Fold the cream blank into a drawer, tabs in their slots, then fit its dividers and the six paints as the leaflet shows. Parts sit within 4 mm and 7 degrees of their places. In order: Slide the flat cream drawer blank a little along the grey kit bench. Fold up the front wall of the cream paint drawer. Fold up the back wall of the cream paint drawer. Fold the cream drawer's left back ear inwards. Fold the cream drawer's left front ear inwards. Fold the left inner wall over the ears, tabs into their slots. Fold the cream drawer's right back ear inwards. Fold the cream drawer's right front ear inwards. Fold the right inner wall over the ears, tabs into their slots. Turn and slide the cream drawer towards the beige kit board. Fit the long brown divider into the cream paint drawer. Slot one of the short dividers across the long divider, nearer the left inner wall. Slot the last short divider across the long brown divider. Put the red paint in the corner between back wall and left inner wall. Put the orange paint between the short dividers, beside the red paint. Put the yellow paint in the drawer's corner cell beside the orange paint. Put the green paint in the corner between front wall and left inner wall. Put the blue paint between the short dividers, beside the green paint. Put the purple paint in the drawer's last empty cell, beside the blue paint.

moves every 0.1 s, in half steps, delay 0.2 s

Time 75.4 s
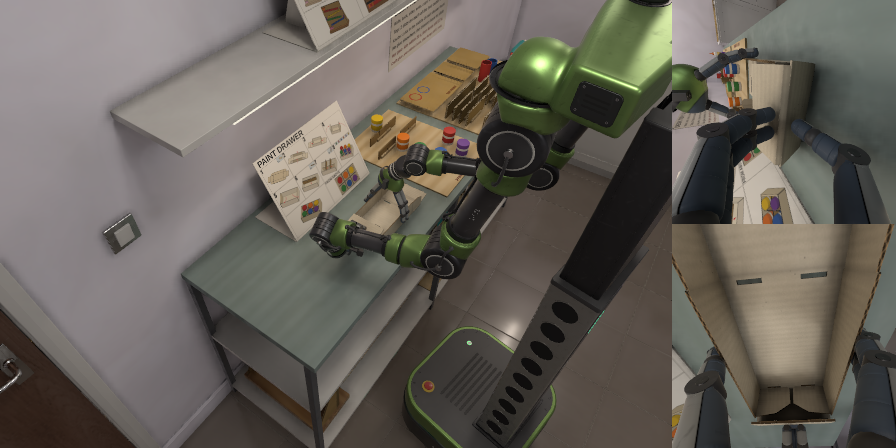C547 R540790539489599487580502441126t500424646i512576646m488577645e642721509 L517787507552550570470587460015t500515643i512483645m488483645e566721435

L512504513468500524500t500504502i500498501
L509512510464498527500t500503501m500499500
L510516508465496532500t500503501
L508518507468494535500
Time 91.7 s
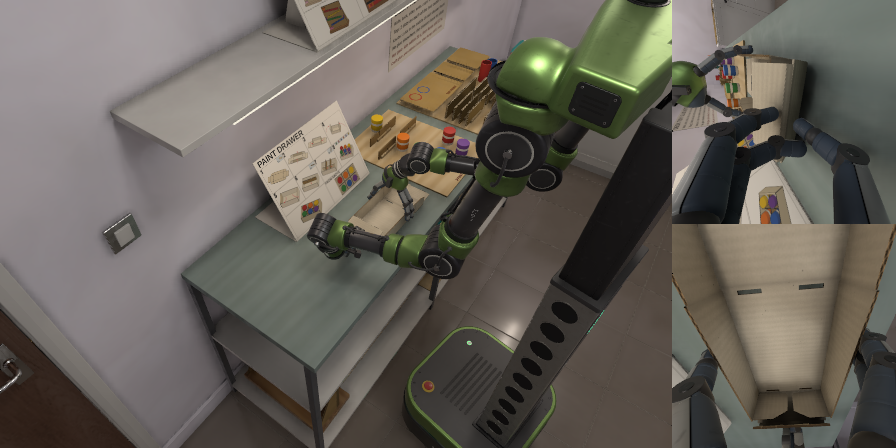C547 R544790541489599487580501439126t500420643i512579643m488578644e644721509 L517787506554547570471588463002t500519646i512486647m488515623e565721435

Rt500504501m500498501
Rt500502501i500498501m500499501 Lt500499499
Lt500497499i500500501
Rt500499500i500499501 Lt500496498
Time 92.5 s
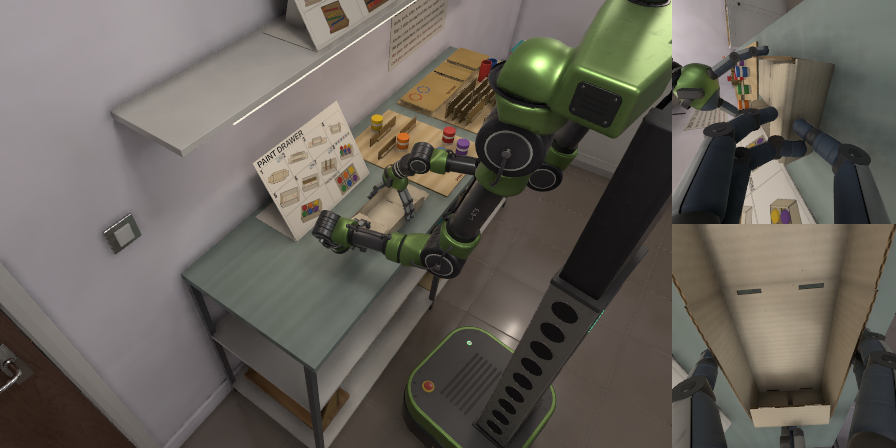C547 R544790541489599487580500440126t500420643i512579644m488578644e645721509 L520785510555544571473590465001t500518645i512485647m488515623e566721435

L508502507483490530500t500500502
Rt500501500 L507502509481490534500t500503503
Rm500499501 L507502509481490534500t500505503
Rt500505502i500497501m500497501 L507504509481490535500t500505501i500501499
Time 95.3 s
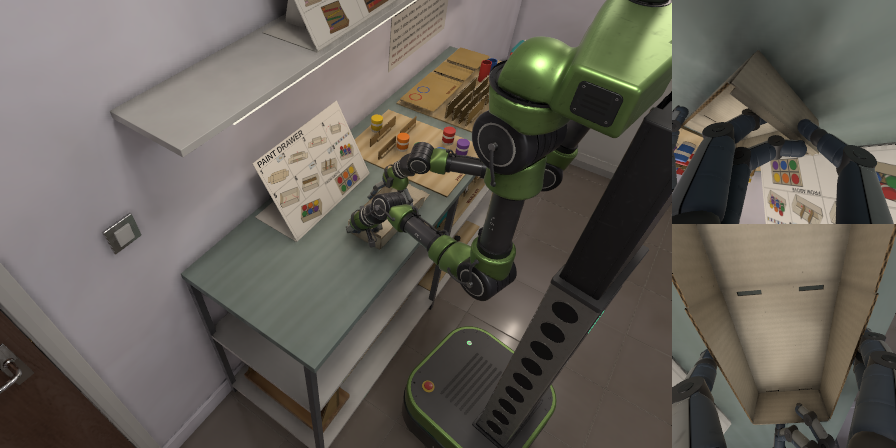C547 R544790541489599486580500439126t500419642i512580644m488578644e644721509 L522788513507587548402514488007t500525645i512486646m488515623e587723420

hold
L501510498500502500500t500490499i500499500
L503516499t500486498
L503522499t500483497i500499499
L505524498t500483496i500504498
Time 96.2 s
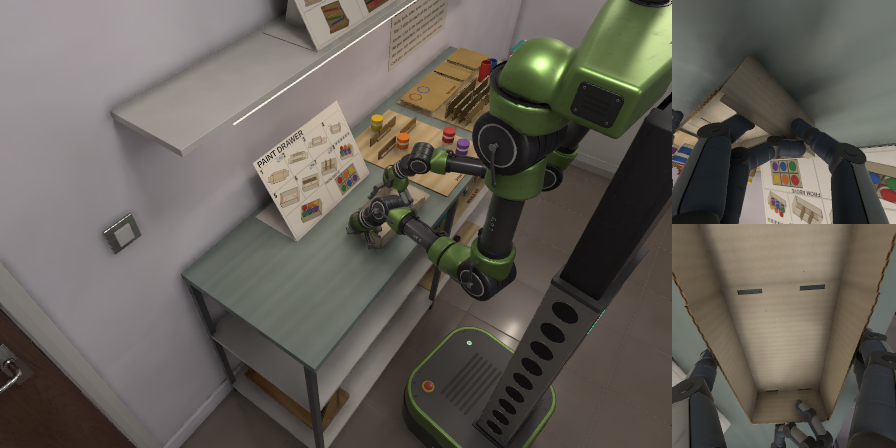C547 R544790541490599486580500440126t500419642i512580643m488578644e644721509 L521790513506587549402513488003t500516646i512479648m488514623e587723420

Rm500499500 Lt500506500m500503499
Lt500507501m500504499
Lt500505501
L501518498498500499500t500501502
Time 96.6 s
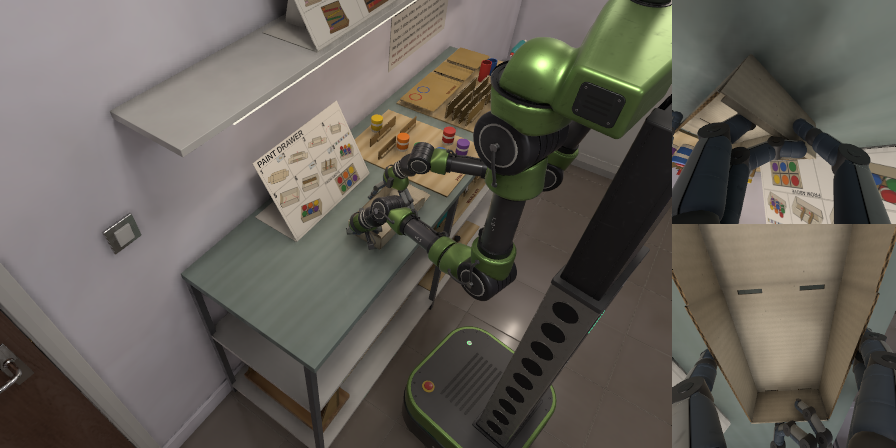C547 R545790541489598486580500439126t500419642i512580643m488578644e644721509 L522790513506587549402513488005t500521645i512482646m488516621e587723420

Rt500501500i500499500 L499514497498484499500t500495502
R498498499t500499499i500501499m500501499 L499510497499468497500
R498480499t500497498i500503498m500503498 L500502500499456497500
R500460500t500496498i500505498m500504498 L500496500499456497500
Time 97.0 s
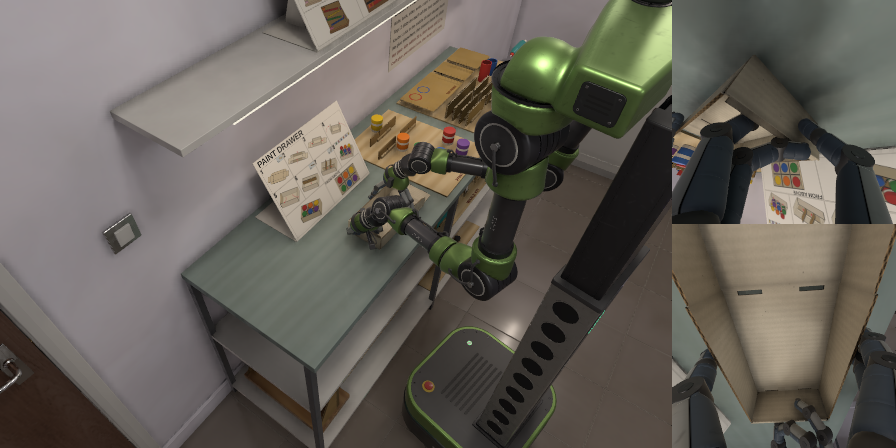C547 R545790541489599486580500439126t500419642i512580644m488577644e644721509 L522790513504587549402513484005t500523647i512484646m488518620e587723420

R500442500t500494497i500507496m500507496 L500492500498468499500t500496496i500508497
R503436499t500492494i500509493m500511493 L498490499t500495495i500506498
R503452499t500493495 L498490495t500497495i500505498
Ri500504496 L495494490t500494495
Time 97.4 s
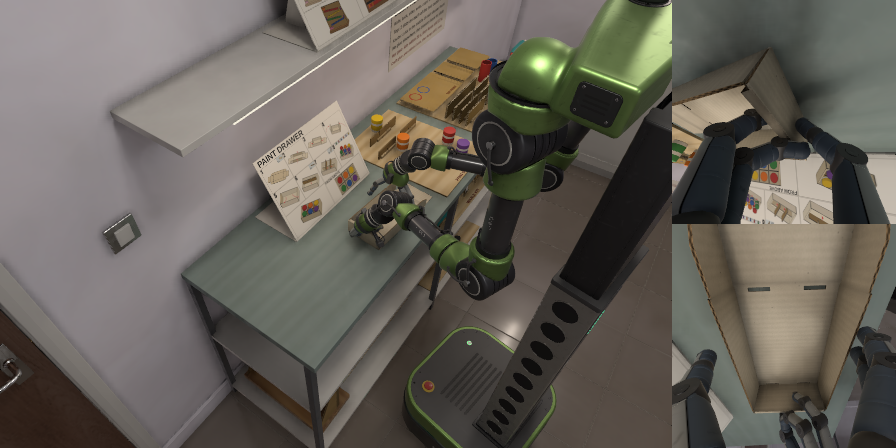C547 R544785541489599486580500439126t500416640i512584641m488581642e645722509 L522790513494587548408514463001t500521647i512488645m488518621e586723420

R503492499 L487498478t500494497
L479500471t500494500
L474500467
L478498468500496500500
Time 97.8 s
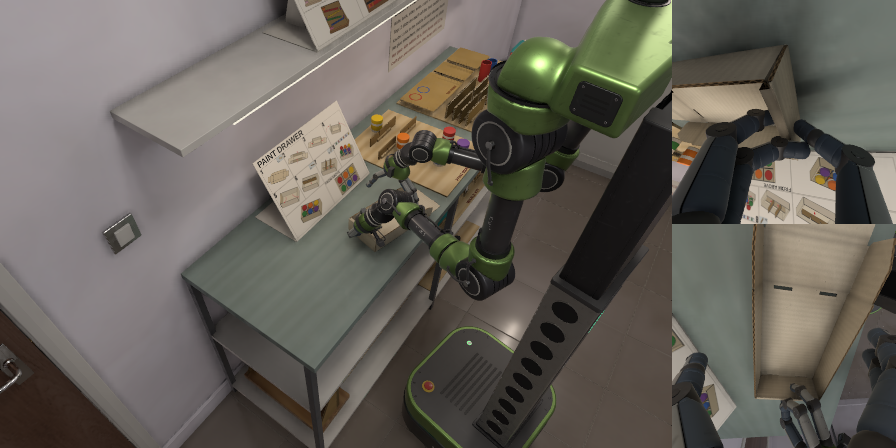C547 R544779541490599486580500439126t500409635i512590636m488590636e646722509 L521789512493588548409514461000t500519643i512491644m488518621e586723420

L486492480502478501500
L497484490502462501500
L501472498500462500500
L502460501t500503501
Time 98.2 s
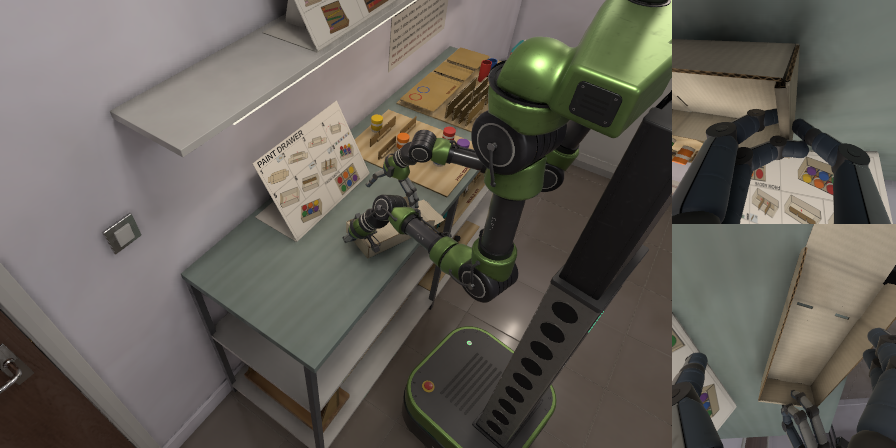C547 R544779541490599486580500439126t500409635i512590636m488590636e645722509 L517789507492587548410514458000t500517644i512491644m488517622e588723419

L500450500500500500500t500505502
L502450501500518500500t500503501
L501464498500520500500t500500501
Lt500498500
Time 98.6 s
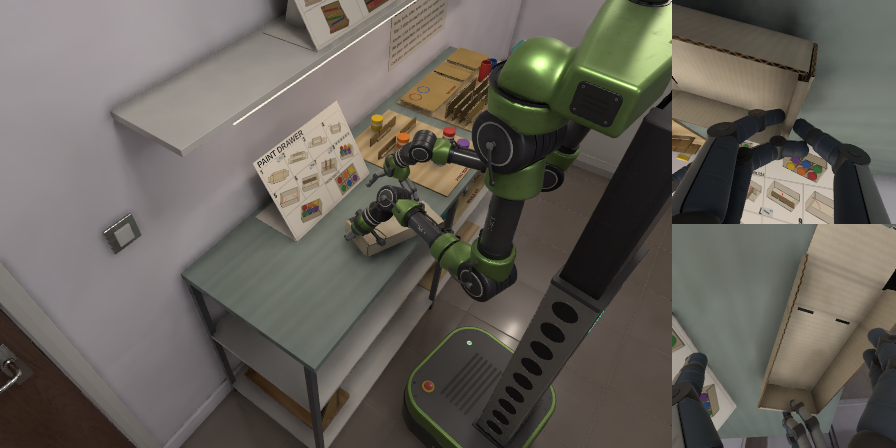C547 R544779541490599486580500439126t500409635i512590636m488590636e645722509 L516783507484587546418514445000t500519645i512493643m488517622e587723419

hold
hold
hold
R500500500
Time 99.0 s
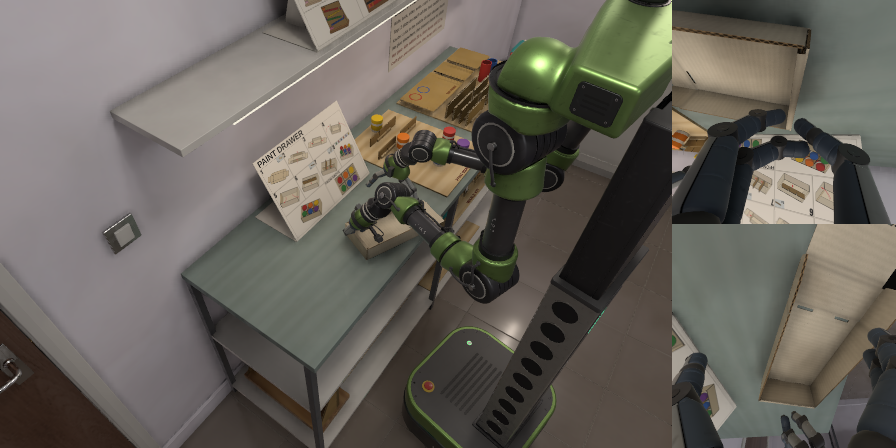C547 R544779541490599486580500439126t500409635i512590636m488590636e645722509 L516779506488587547414514452000t500520646i512493643m488518622e588723418

L504498499
hold
hold
hold
Lt500503500i500491504m500492509
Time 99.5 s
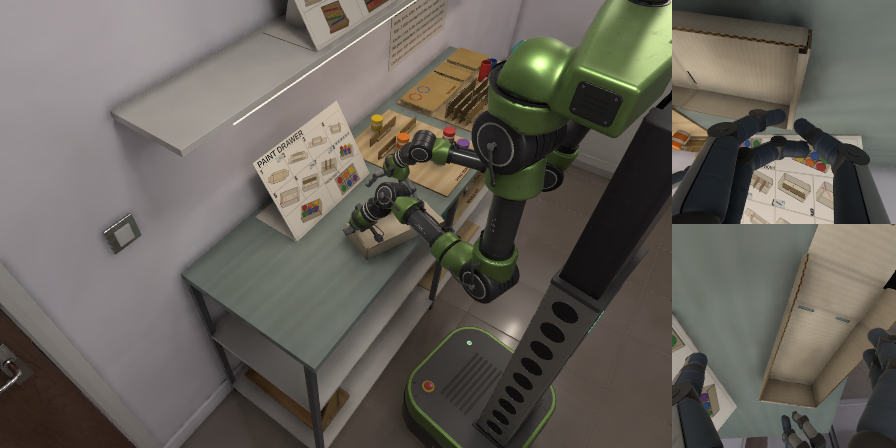C547 R544779541490599486580500439126t500409635i512590636m488590636e645722509 L517778506488587547414514452000t500520646i512493643m488518622e588723418

Li500486504m500488511
Lm500487510
Lm500486509
Lm500485509
Lm500485508
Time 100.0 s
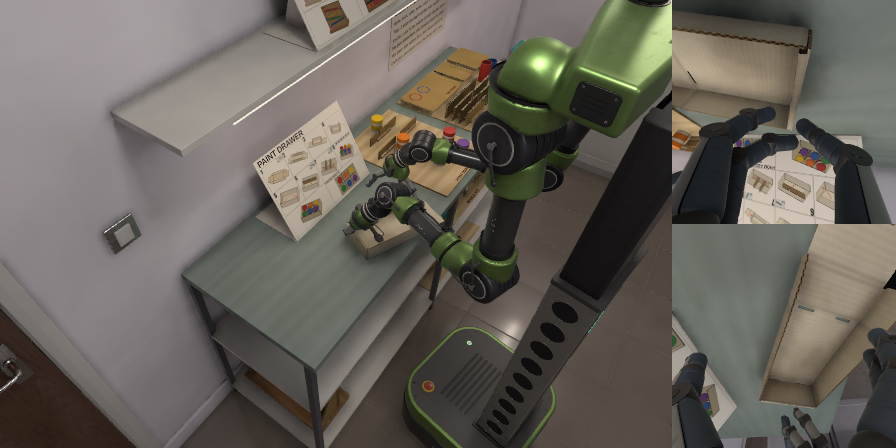C547 R544779541490599486580500439126t500409635i512590636m488590636e645722509 L517778507488587547414514452011t500522646i512481646m488507632e588723418

Lm500484507
Lm500485506
Lm500488505
Lm500492504
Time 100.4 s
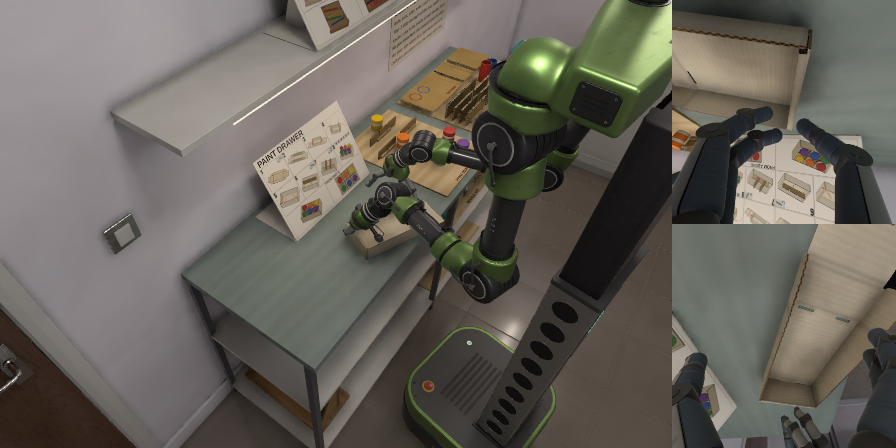C547 R544779541490599486580500439126t500409635i512590636m488590636e645722509 L516778506488587547414514452022t500523646i512479647m488487643e588723418

hold
hold
L500504500491500497500
L498508499480502491500
L496512501473502486500
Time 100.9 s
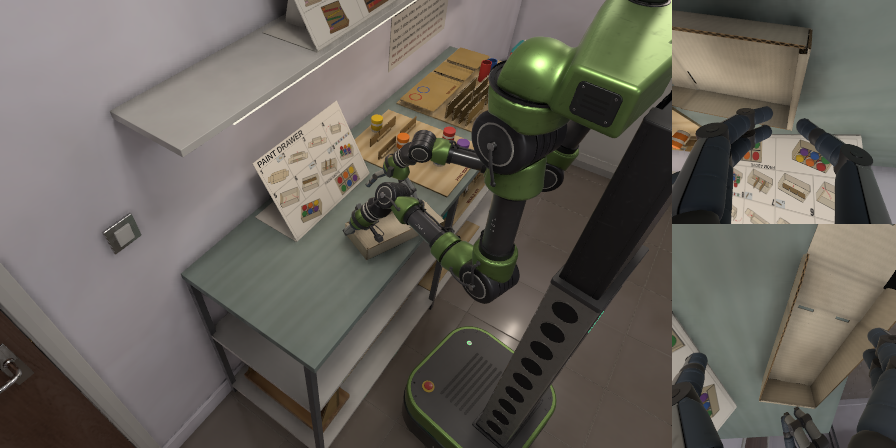C547 R544779541490599486580500439126t500409635i512590636m488590636e645722509 L517778506488587547414514452026t500523646i512479647m488479647e588723418

L496512499470502483500
L496512499470502483500
L498514499471502485500
R503498499 L501528498479502492500
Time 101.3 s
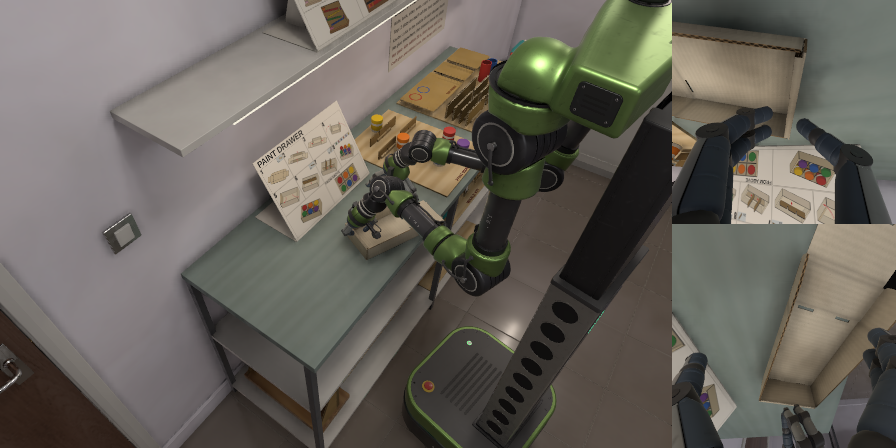C547 R544779541490599486580500439126t500409635i512590636m488590636e645722509 L516781506496594533414514451026t500523646i512479647m488479647e582723427

L503542499489500502500
L503552497497500509500
L503548499500500513500
L503534499500500511500
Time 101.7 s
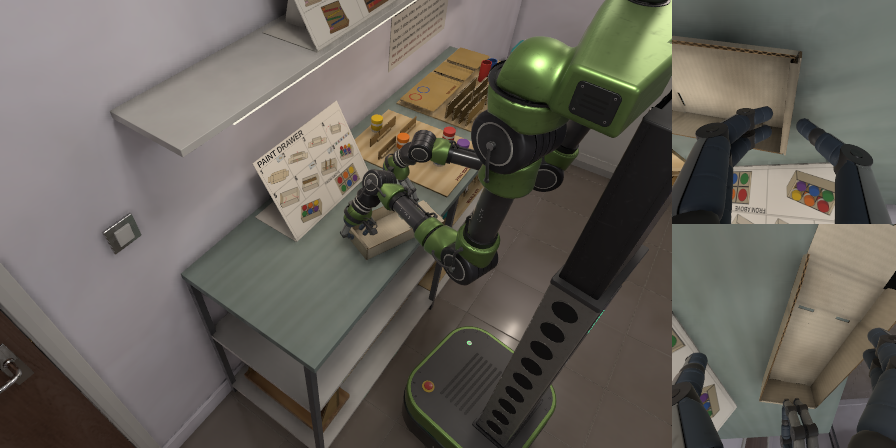C547 R544779541490599486580500439126t500409635i512590636m488590636e645722509 L516785506501597523414512450026t500523646i512479647m488479647e579723431

hold
hold
hold
hold
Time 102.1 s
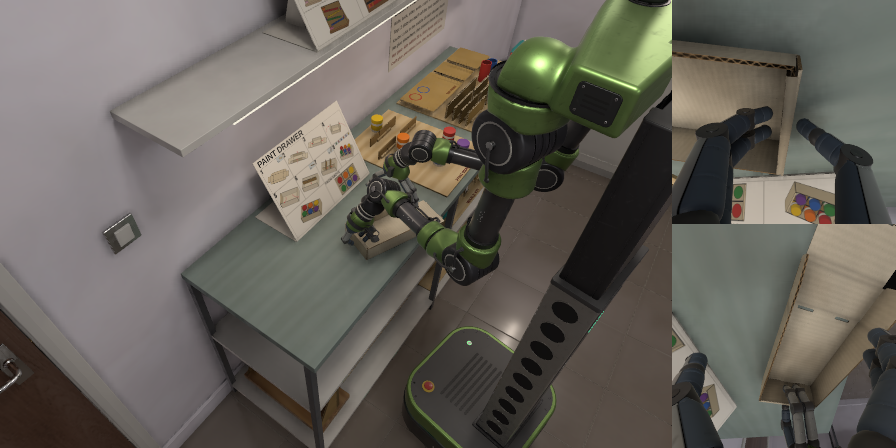C547 R544779541490599486580500439126t500409635i512590636m488590636e645722509 L516792506495597522414507450026t500523646i512479647m488479647e580723430

L503502499501500503500t500494500i500505500m500505500
L503508499
L503510499501500504500t500494500i500505500m500505500
L503510499t500493500i500505500m500506500
Lt500494500i500505500m500505500
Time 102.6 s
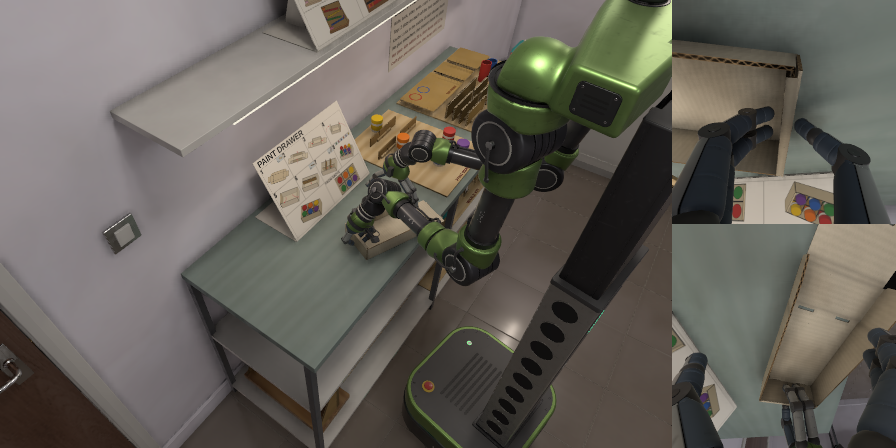C547 R544779541490599486580500439126t500409635i512590636m488590636e645722509 L516793506494597523414506450020t500519646i512482647m488482647e580723430

L503504499500498500500t500493500i500505500m500506500
L503500499500490500500t500493500i500505500m500506500
L503500499500480500500t500498499i500501500m500501500
L505500498500474500500t500493496i500505498m500505497
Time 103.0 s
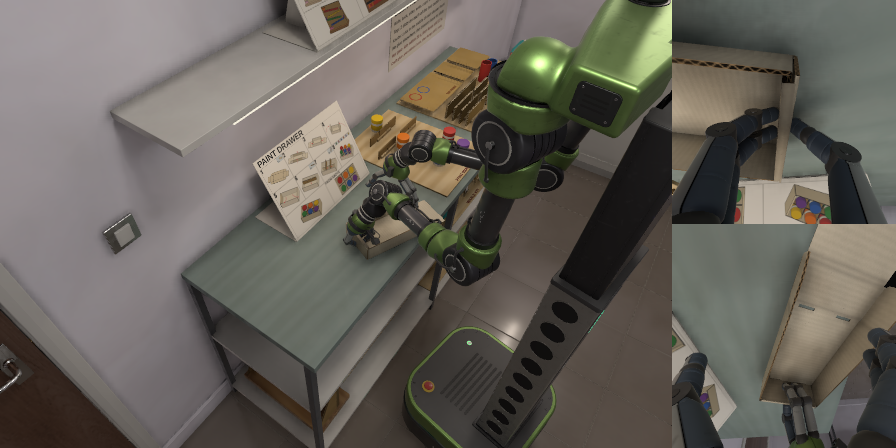C547 R544779541490599486580500439126t500409635i512590636m488590636e645722509 L516794506492597522414505449007t500512647i512487647m488487647e580723430

L505500498500470500500t500488493i500508496m500510495
L507500498500470500500t500484492i500511495m500514494
L507498498500470500500
L509498499500472500500m500513495
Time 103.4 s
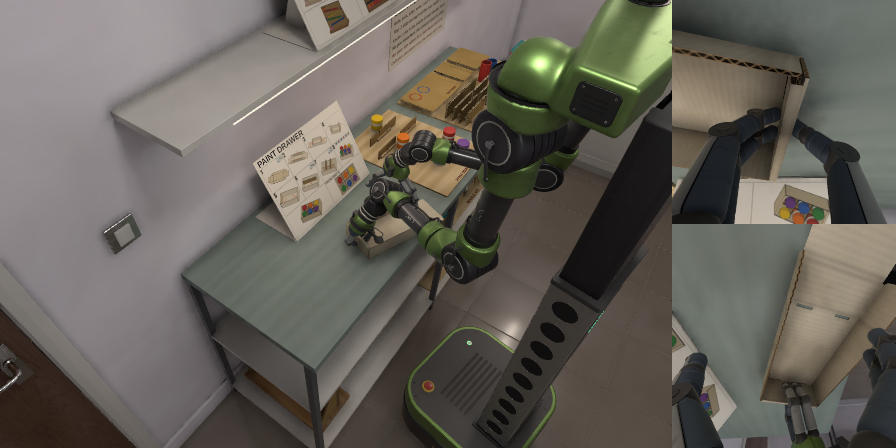C547 R544779541490599486580500439126t500409635i512590636m488590636e645722509 L516794506490597521421505439005t500511645i512489646m488488647e579723431

L508498501500472500500
L508498503500476500500
L506500502500480500500
L504500499
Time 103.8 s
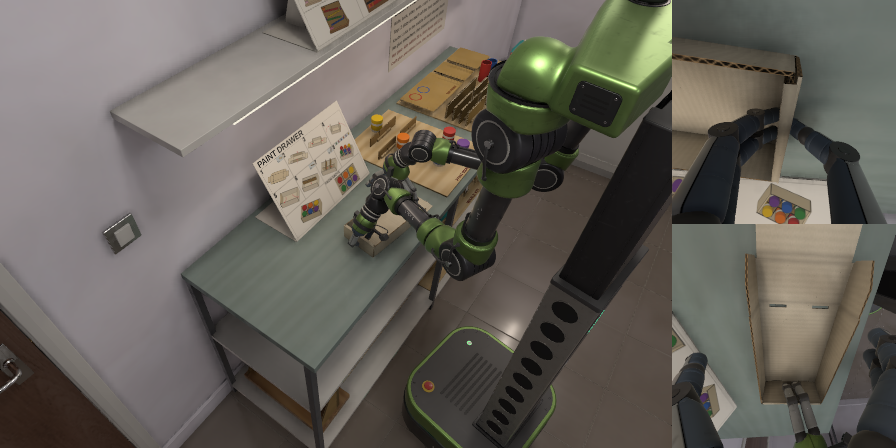C547 R544779541490599486580500439126t500409635i512590636m488590636e645722509 L517794506486597519435505424004t500510645i512489646m488488646e578723434

hold
hold
hold
hold
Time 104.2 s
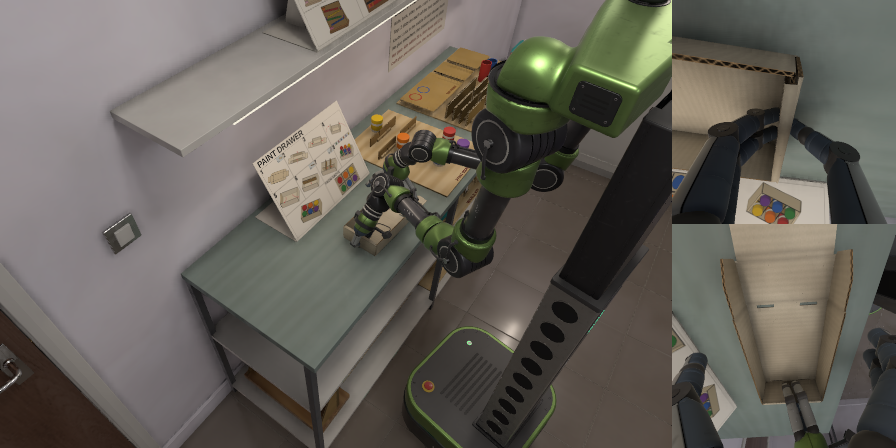C547 R544779541490599486580500439126t500409635i512590636m488590636e645722509 L518794506484597518440505420004t500510645i512489646m488488647e577723435

R502498501495518502500t500508506i500493506m500491506 L502496501503504491500t500493497i500505498m500506498
R499496502490534505500t500512508i500489508m500488508 L503496503506508485500t500501500i500501500m500501500
R499494504485546505500t500512508i500488508m500488508 L503496503506506485500t500502500i500499500m500498500
R499492504485548505500t500513506i500486507m500489506 L504492501t500503500i500497500m500497500
R499492504485548505500t500512503i500487504m500488504 L503470499t500503500i500496500m500496500
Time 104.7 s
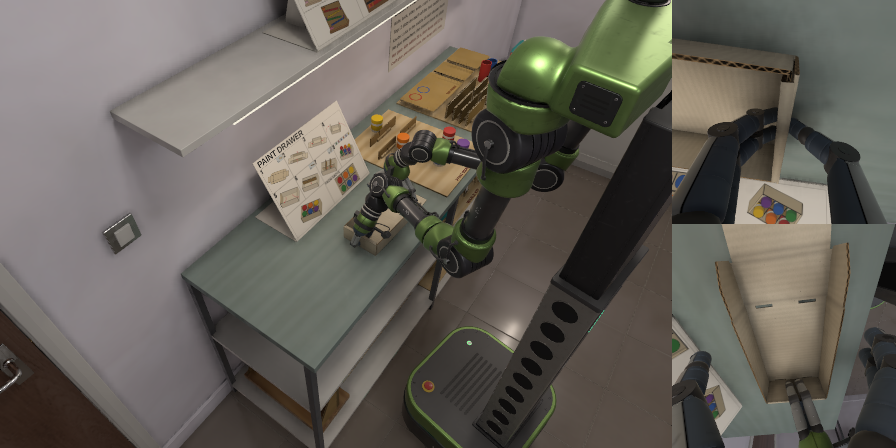C547 R544779542486598484572499431126t500417641i512584641m488583641e646722509 L518794506490597520438510422006t500512645i512488647m488488647e577723435

R499494504485548505500t500511502i500489503m500489503 L503442499501502498500t500506500i500494500m500494500
R499494504485548505500t500512501i500489501m500489501 L506424502504512495500i500496500m500496500
R499494504485548505500t500513500i500487500m500487500 L508424507507522492500m500498500
R499494504485548505500t500512500i500488500m500488500 L513448511508534496500
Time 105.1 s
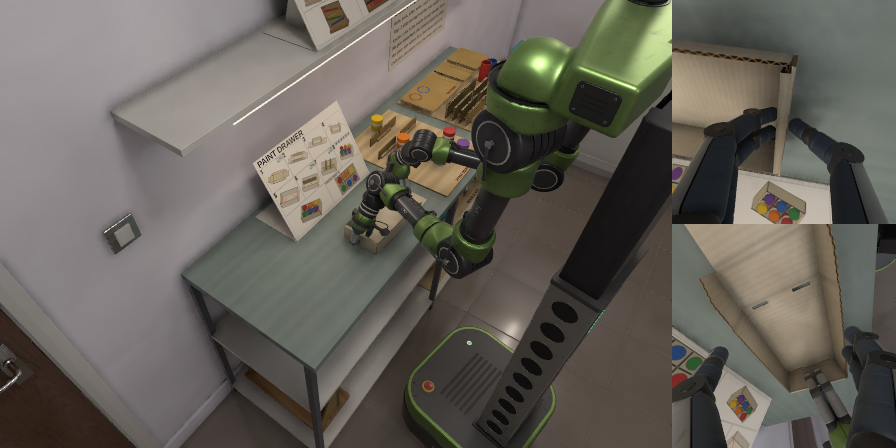C547 R543778542479596481552494415124t500430645i512570646m488571646e646722509 L518790507493597521438512423013t500515645i512485647m488484647e577723435

R499494504485548505500t500511500i500488500m500489500 L515474516508540503500t500501500
R497494501485548505500t500512500i500488500m500488500 L518492520508546507500
R499494502485548505500t500512500i500488500m500488500 L518498521510546508500
R499494502485546505500t500512500i500488500m500488500 L518498520509546510500
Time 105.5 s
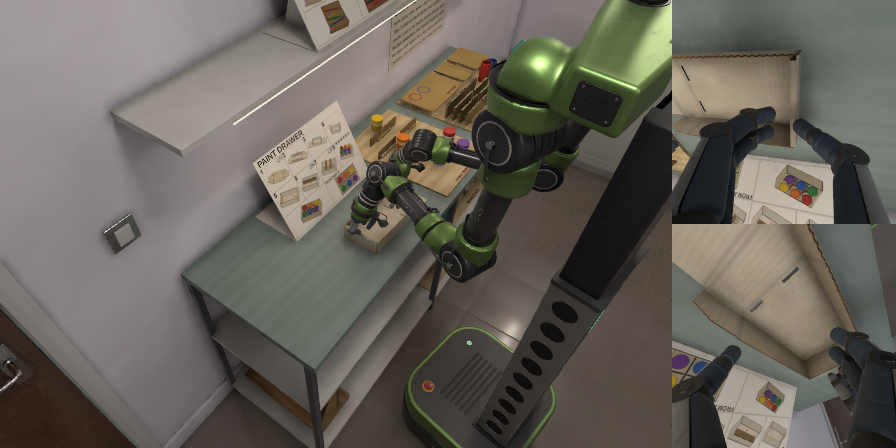C547 R543777543470593479526487404095t500444646i512556647m488557647e645722509 L520780508499597526426516435019t500519645i512482647m488482647e579723432

R499494502485546505500t500512500i500488500m500488500 L518498520509546510500
R497494501483548505500t500512500i500488500m500488500 L520498520509548510500
R499494502483548505500t500512500i500488500m500488500 L520498520509548510500
R499496504483548505500t500503500i500493500m500493500 L520498520509548510500
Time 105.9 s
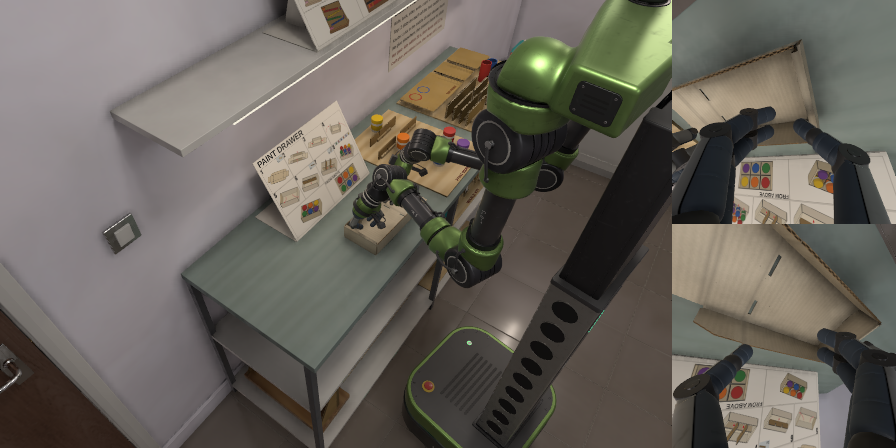C547 R542776544462590481499479402068t500458646i512542647m488543647e645721509 L523780512502595530410515458020t500519645i512482647m488482647e581723428

R499496502485548505500t500504499 L518498520509546510500
R497494501485548505500t500504500i500497500m500497500 L518498521509546510500
R497494501485548505500t500503500i500499500m500498500 L518502520509546510500
R497492508482546504500t500505499i500496499m500496499 L517528517507540509500
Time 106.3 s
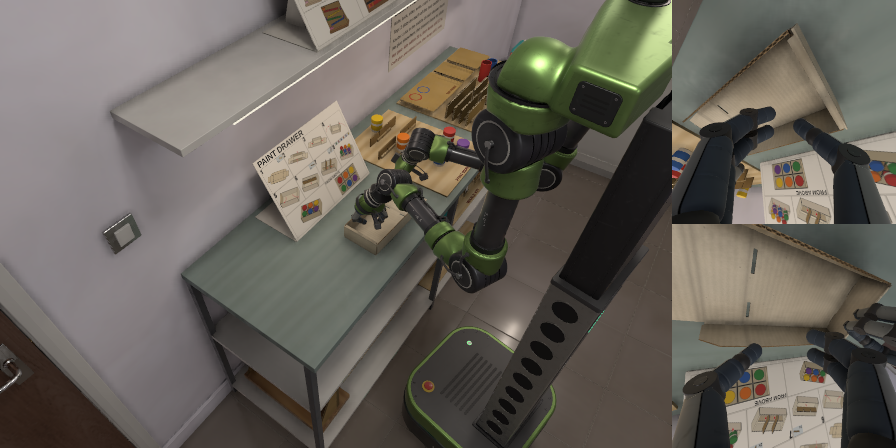C547 R541776544453587485469468410048t500467645i512532647m488533647e644721509 L526780517506594534401510490020t500519645i512482647m488482647e583723424

R496494516477540504500t500501500i500499500m500499500 L514556514506532507500
R495494537468526507500t500504499i500496499m500497499 L510572508503520503500
R493498555461510509500t500500501i500498500m500498500 L505572504
R491498571455496511500t500502500 L502554501
